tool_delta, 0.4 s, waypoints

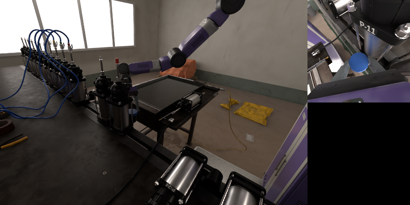R -117 443 750, 23 81 -53, -91 0 -40, 67. Camera 527, 2 45 89, 100 -4 0

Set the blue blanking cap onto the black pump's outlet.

R497500504500499500494
